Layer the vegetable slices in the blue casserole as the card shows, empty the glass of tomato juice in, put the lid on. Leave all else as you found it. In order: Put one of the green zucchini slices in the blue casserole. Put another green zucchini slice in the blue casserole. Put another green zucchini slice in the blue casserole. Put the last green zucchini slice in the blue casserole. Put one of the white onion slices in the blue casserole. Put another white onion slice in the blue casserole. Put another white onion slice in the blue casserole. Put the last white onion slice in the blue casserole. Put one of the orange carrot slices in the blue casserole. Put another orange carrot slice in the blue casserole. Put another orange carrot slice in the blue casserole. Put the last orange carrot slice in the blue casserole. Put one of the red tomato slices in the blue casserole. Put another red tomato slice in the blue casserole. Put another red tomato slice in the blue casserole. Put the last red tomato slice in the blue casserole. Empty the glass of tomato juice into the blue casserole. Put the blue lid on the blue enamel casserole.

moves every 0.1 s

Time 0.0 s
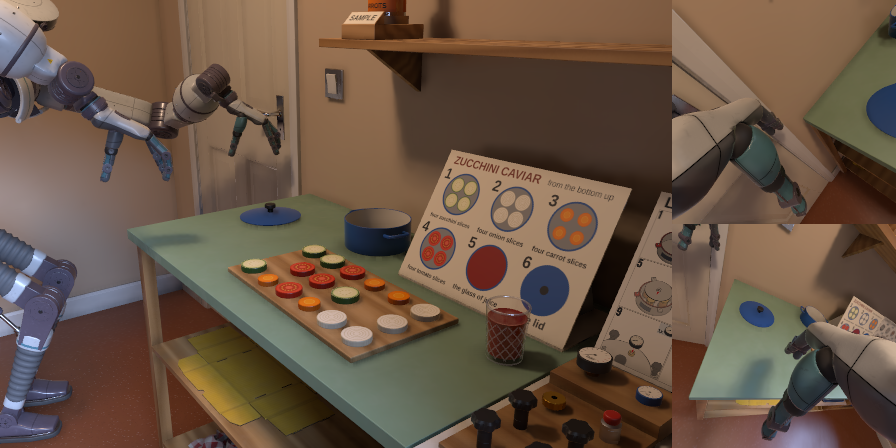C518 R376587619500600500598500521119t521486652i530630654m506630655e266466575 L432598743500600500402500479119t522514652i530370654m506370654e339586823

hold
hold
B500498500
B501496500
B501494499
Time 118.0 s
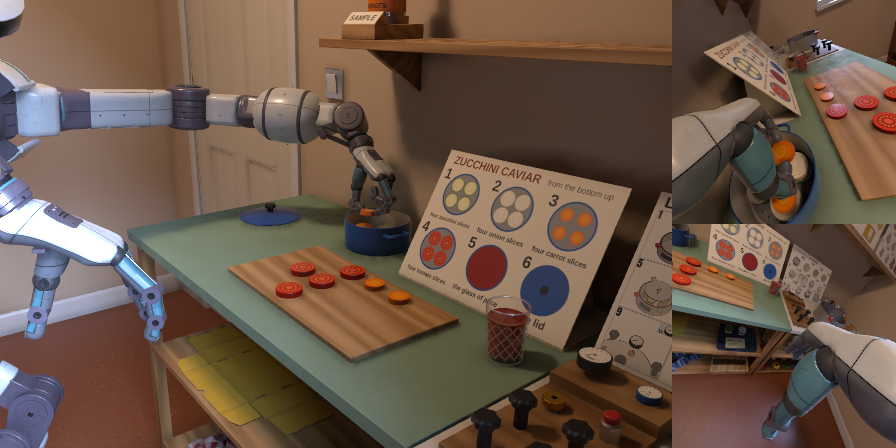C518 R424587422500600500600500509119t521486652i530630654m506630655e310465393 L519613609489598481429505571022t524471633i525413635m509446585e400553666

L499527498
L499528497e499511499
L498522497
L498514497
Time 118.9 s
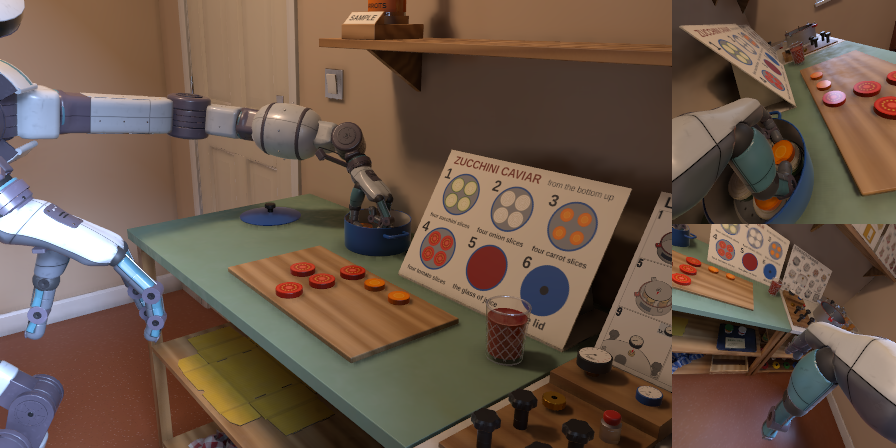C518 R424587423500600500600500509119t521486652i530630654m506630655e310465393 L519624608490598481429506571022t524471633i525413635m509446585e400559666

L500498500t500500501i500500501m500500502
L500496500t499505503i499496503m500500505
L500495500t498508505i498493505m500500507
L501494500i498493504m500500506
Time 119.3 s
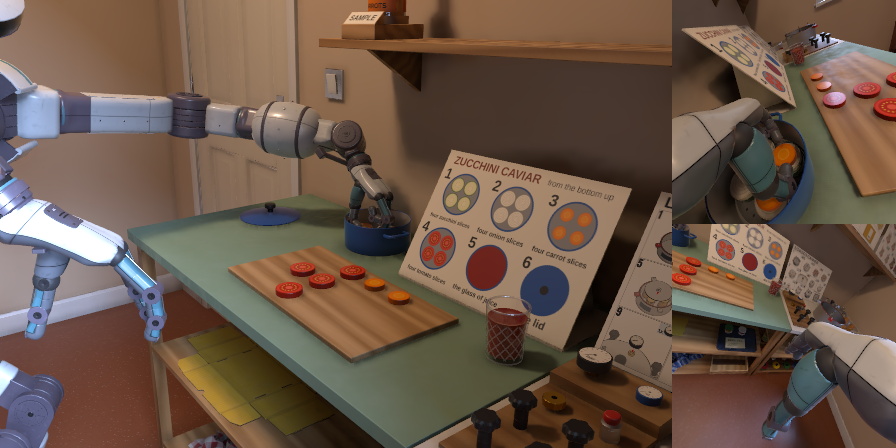C518 R424587423500600500600500509119t521486652i530630654m506630655e310465393 L519622608490598481429506571028t524475636i524408638m509446589e400558666

L501492500i499496502
L501488501t500501500
L501483501
L501477500
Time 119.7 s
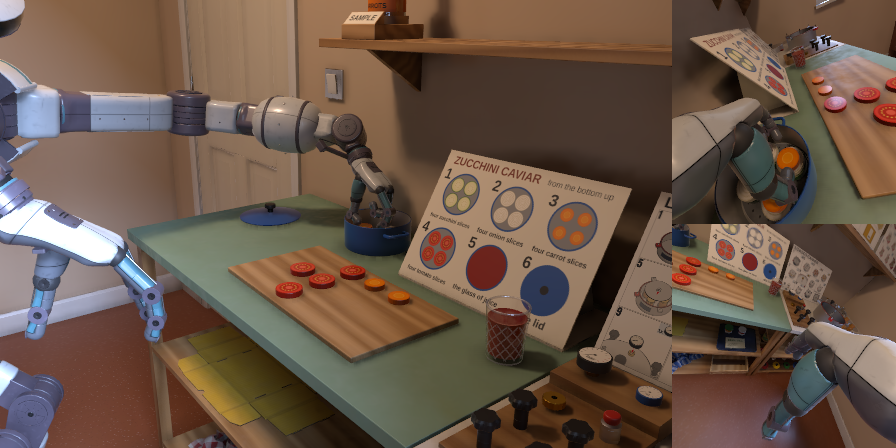C518 R424587423500600500600500509119t521486652i530630654m506630655e310465393 L519617608490598481429506571033t523479638i523405640m509446593e400556666

L501471495500499500500e502482501
L502468480502495500500
L504470464503492499500
L506481451504490499500
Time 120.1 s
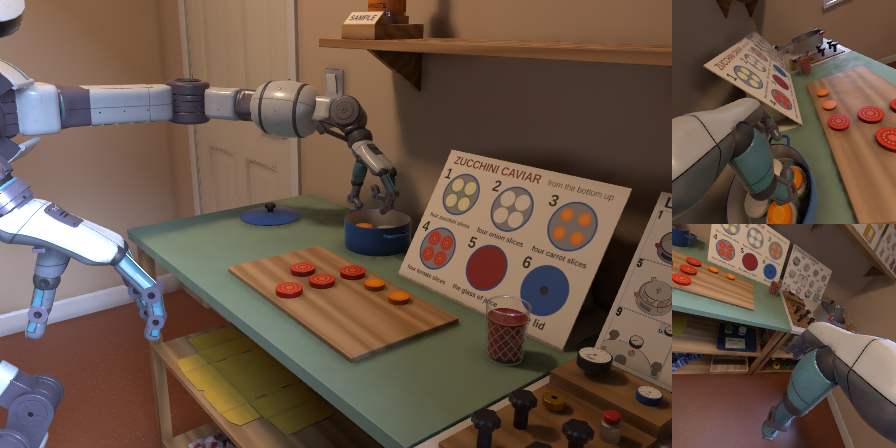C518 R424587423500600500600500509119t521486652i530630654m506630655e310465393 L520606603491598482426505567033t523479638i523405640m509446593e401548666

L508492445504489499500e513478484
L508498443504489498500e517477479
L508499443504489498500e516477476
L507499442504488498500e520478470
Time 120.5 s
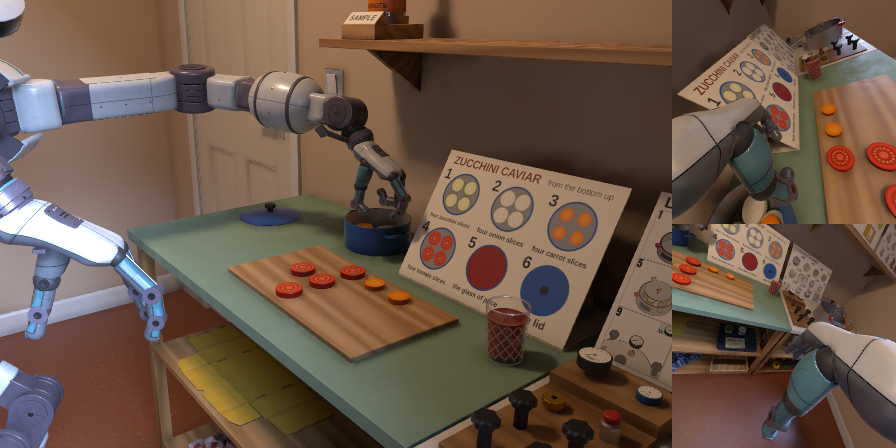C518 R425587423500600500600500509119t521486652i530630654m506630655e310465393 L524603577495599488415502553033t523479638i523405640m509446593e407539657

Re498503498 L507500442504488498500e521477465
L507501442504489498500e521479461
L508501442504489498500e522479455
L508507443504489498500e522485451
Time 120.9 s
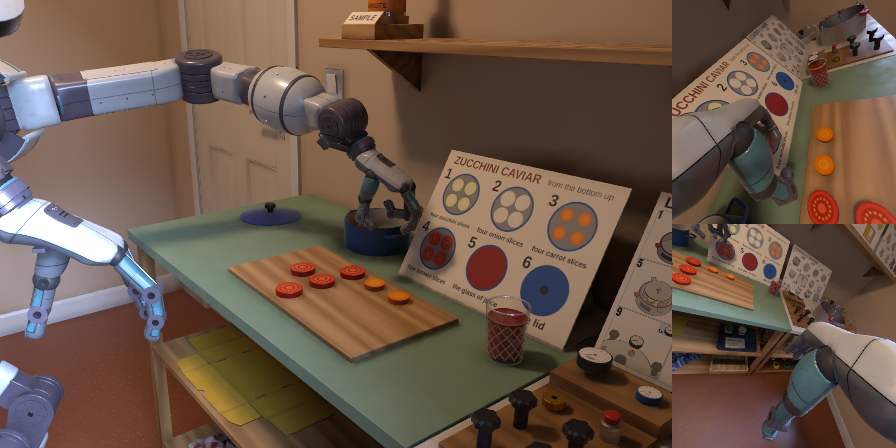C518 R424587423500600500600500509119t521486652i530630654m506630655e310466393 L527603553499600493408502538033t523479638i523405640m509446593e416530641

L508514445504488498500e522491447
L507525451504488498500e519499449
L505534460504490498500e516507454
L503534475503493499500
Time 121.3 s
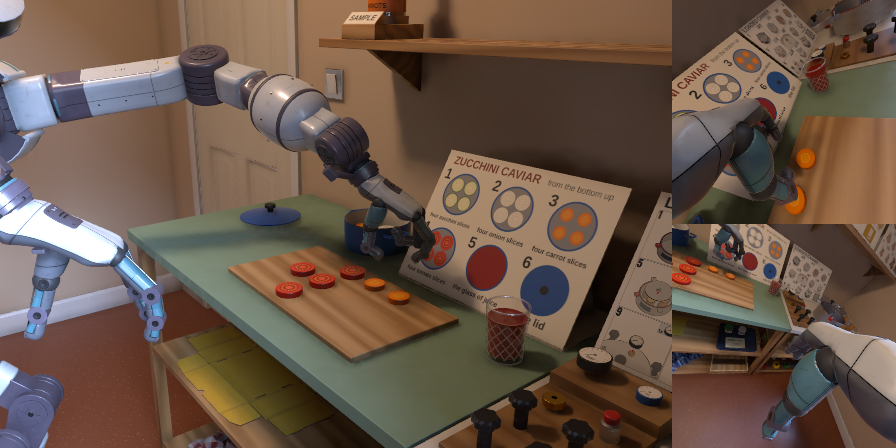C518 R424587422500600500600500509119t521486652i530630654m506630655e310466393 L529612533501600498403501523033t523479638i523405640m509446593e424529620

L502526489
L501517498501499499500
L500508500
hold
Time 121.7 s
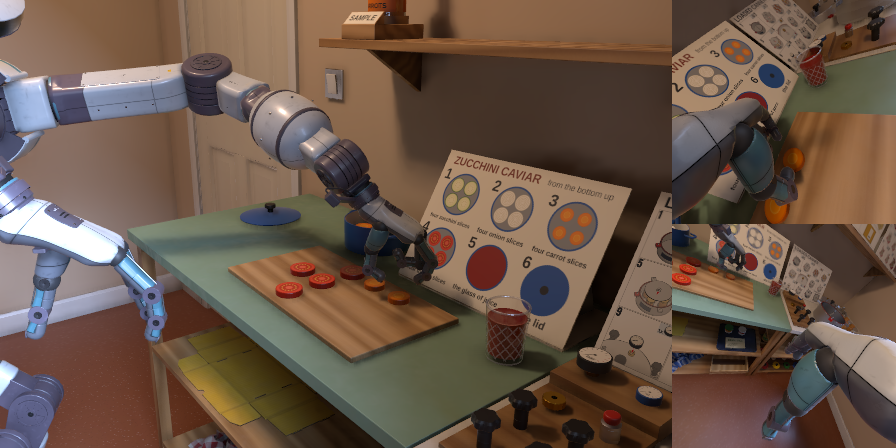C518 R425587423500600500600500509119t521486652i530630654m506630655e310466393 L530620530502600500402502520033t523479638i523405640m509446593e426533615

hold
hold
hold
hold
hold
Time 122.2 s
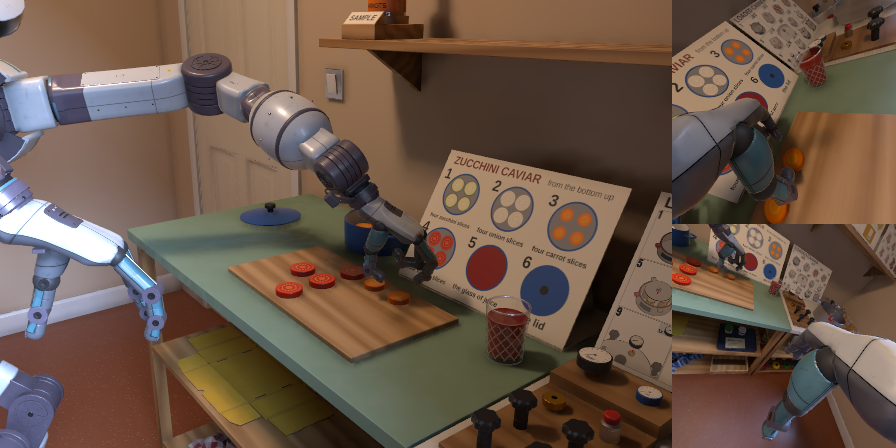C518 R424587423500600500600500509119t521486652i530630654m506630655e310466393 L530620530502600500402502520033t523479638i523405640m509446593e426533615

L502508498
L503516497
L502520497
L500516499e502507496
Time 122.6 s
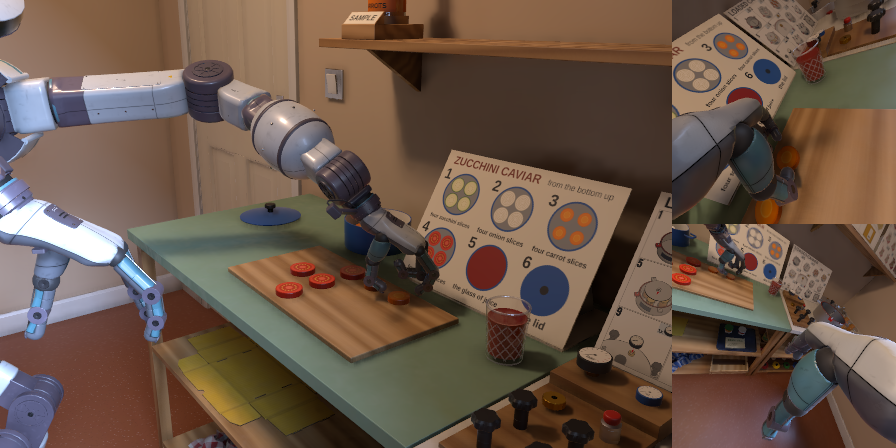C518 R424587422500600500600500509119t521486652i530630654m506630655e310466393 L531626529502600500402502520033t523479638i523405640m509446593e426537614

L500511500500500500500e501503497
L500507500
L500504500
L500504500
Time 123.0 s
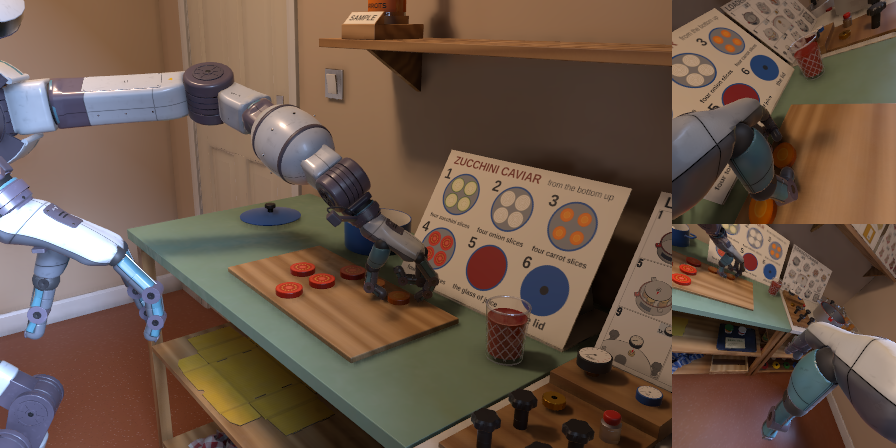C518 R424587423500600500600500509119t521486652i530630654m506630655e309466393 L531629529502600500402502520033t523479638i523405640m509446593e427538613

hold
hold
L499504500t501498497i501502497
L499507500i500501499
Lt501496499i501504499m500500499
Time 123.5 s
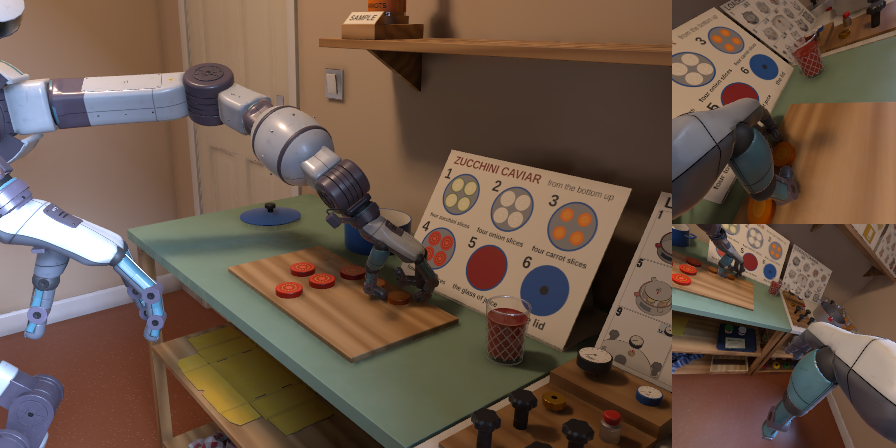C518 R424587423500600500600500509119t521486652i530630654m506630655e309466393 L531630529502600500402502520031t524477635i524406638m509446593e427539613

Lt501493499i501507499m500500496
Lt500491499i501509499
Li501507499m500500496
Lt501494497i501505496m500500496
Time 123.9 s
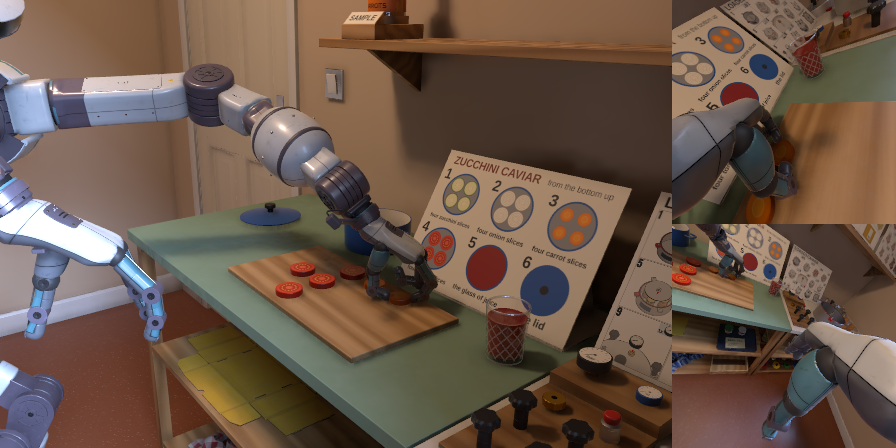C518 R424587423500600500600500509119t521486652i530630654m506630655e309466393 L531630529502600500402502520022t524471635i525412637m509446589e427539613

Lt501499498i501501498m500500496
Li500500499m500500496
Lm500500499
Li500501500m500500503
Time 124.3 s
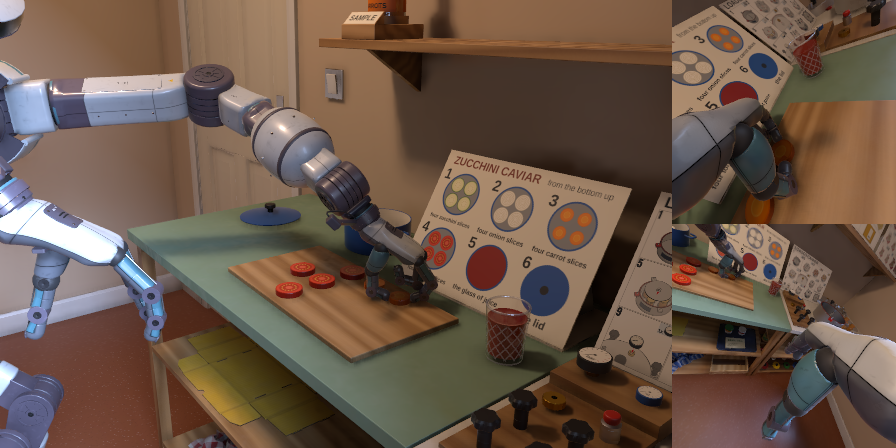C518 R424587423500600500600500509119t521486652i530630654m506630655e309466393 L530631529502600500402502520022t524471633i525412635m509446584e427539613

Lt500498500i500502500m500500503
Lm500500501
L500500500t500497499i500503499m500500498
hold
L500498500
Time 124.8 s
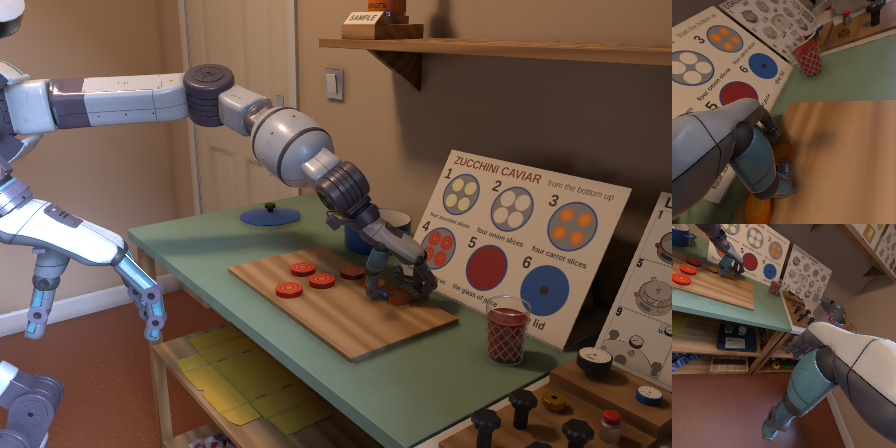C518 R424587423500600500600500509119t521486652i530630654m506630655e309466393 L530631529502600500402502520021t524470633i525412635m509446585e427539613

L500495500
L500491500t500498500
L500488500
L500485500
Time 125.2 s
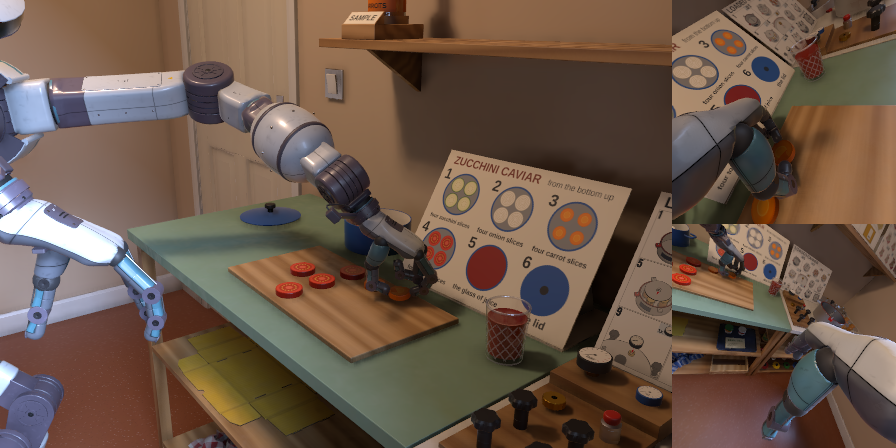C518 R424587423500600500600500509119t521486652i530630654m506630655e309466393 L530627529502600500402502520021t524471633i525413635m509446585e426538614

L500482501e498488503
L499477505500498500500e497482505
L497472511499495500500
L492467523498490499500
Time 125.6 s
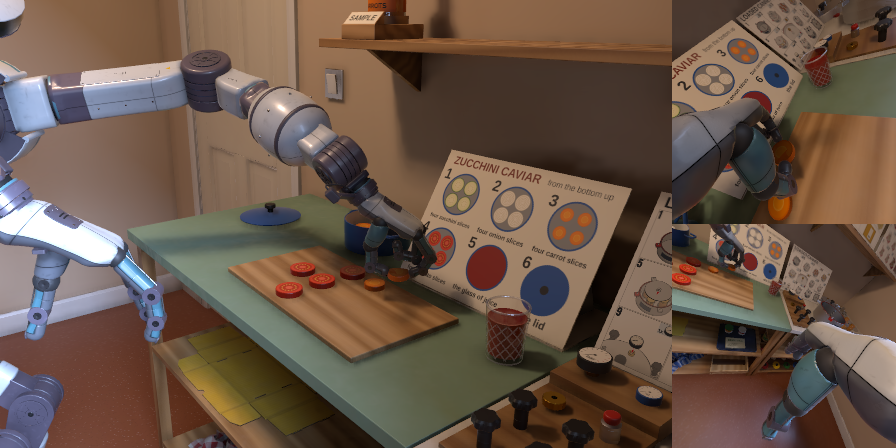C518 R424587422500600500600500509119t521486652i530630654m506630655e310466393 L529616532503600499401503515021t524471633i525413635m509446585e425531616

L488463534497486499500e486472532
L485466543496483499500e484472536
L484473548496482499500e481477539
L483484552497482499500e479484541
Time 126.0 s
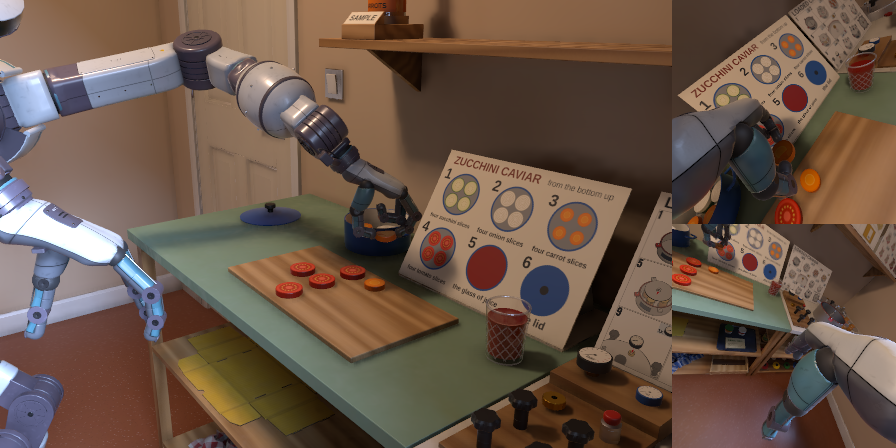C518 R424587423500600500600500509119t521486652i530630654m506630655e310466393 L523603551506600494401506490021t524471633i525413635m509446585e418521632

L483493554497482499500e480489538
L487498556497482499500e481494535
L493500558497483499500e483501532
L502501558497483499500e484503528
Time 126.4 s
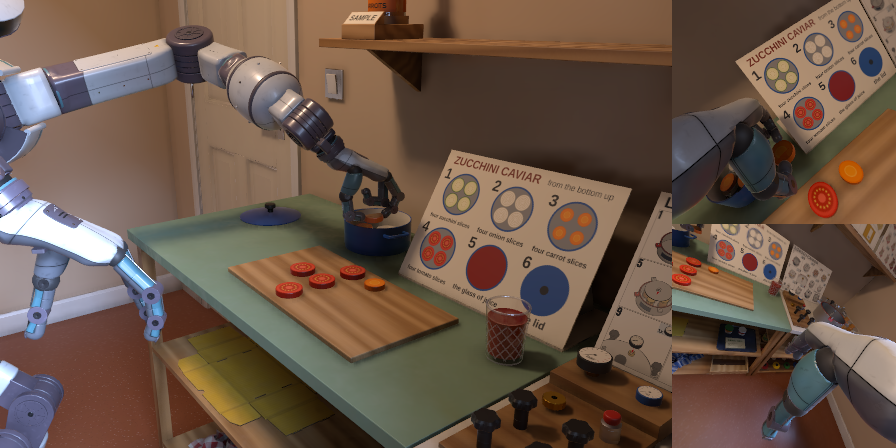C518 R424587423500600500600500509119t521486652i530630654m506630655e310466393 L519602574511599491407507465021t524471633i525413635m509446585e410518648

L510501557497482499500e488503520
L516501555497482499500e493505513
L519503553498483499500e496508509
L520507551498483498500e497510507
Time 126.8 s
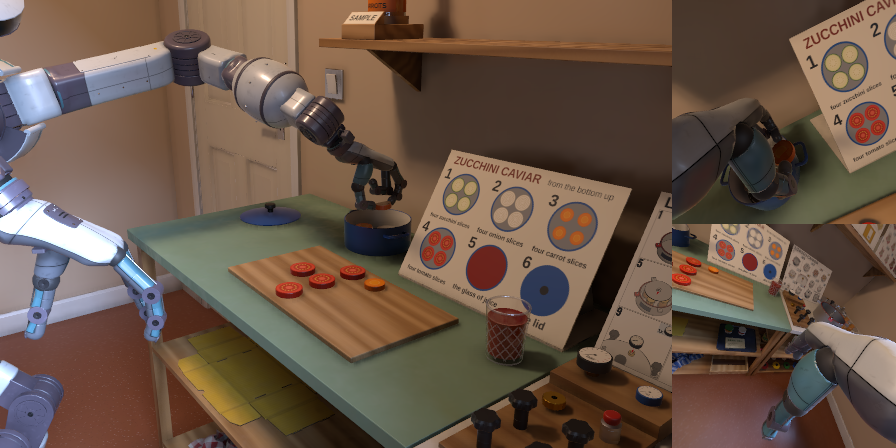C518 R424587422500600500600500509119t521486652i530630654m506630655e310466393 L527602597515598489419506442021t524471633i525413635m509446585e406520655

L519513547497484498500e501512503
L514518534498488499500
L508518518499492499500
L502515506
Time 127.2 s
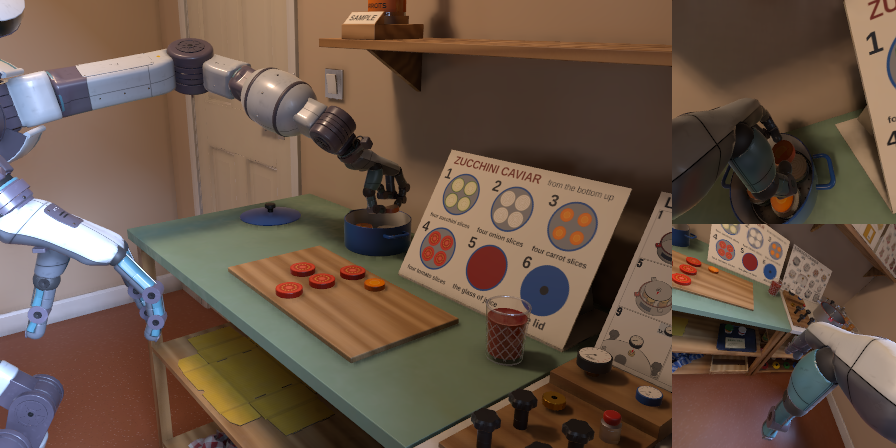C518 R424587423500600500600500509119t521486652i530630654m506630655e310466393 L531609609518598489429505430021t524471633i525413635m509446585e407526655

L501506501
hold
hold
hold
hold
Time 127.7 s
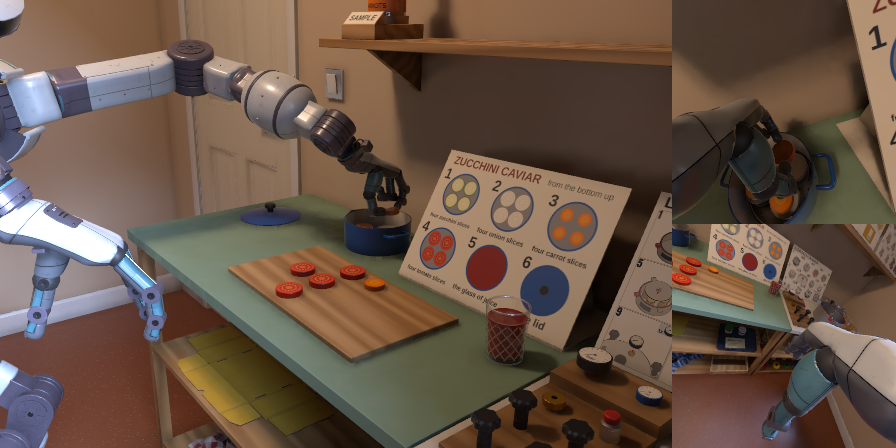C518 R424587423500600500600500509119t521486652i530630654m506630655e310466393 L532610610519598489429506430021t524471633i525413635m509446585e407527655

L500509500
L499519501
L499527502e503510498
L501527502
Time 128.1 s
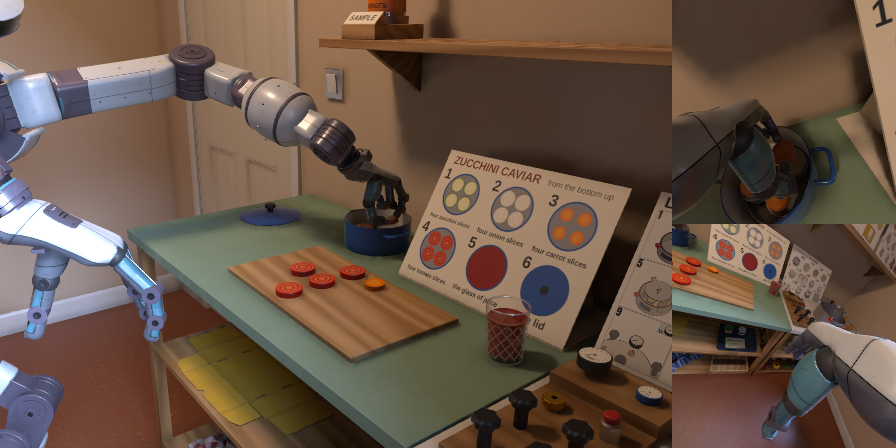C518 R424587423500600500600500509119t521486652i530630654m506630655e310466393 L531617610518598489429506430021t524471633i525413635m509446585e408530655

L502522499
L502515498
L501505498
hold
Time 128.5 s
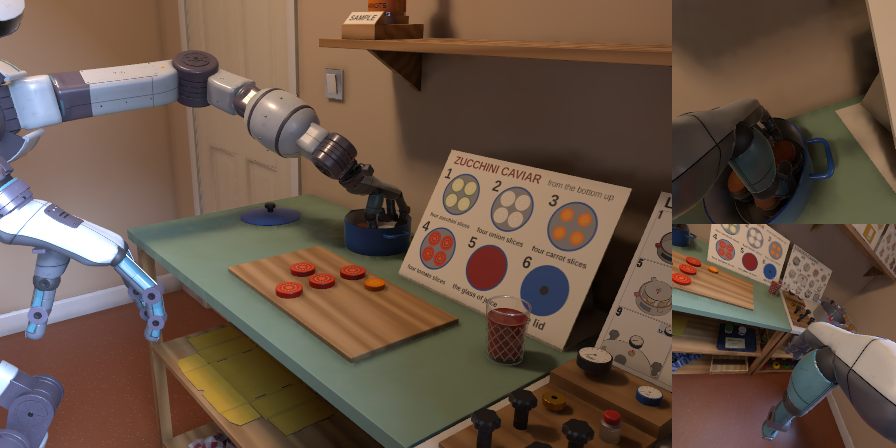C518 R425587423500600500600500509119t521486652i530630654m506630655e310466393 L532624609519598489429506430021t524471633i525413635m509446585e409534654

hold
L500500501
hold
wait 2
L500501501
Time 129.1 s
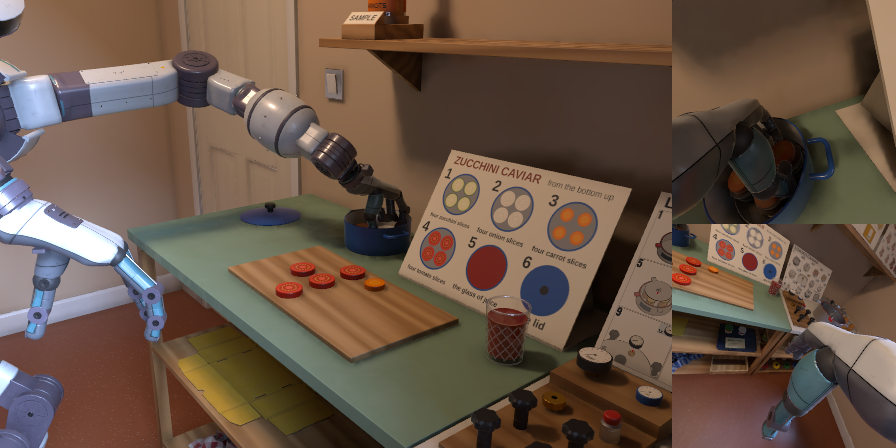C518 R424587423500600500600500509119t521486652i530630654m506630655e310466393 L532624610519598489429506430021t524471633i525413635m509446585e409534654

hold
hold
hold
L500498500i500502500
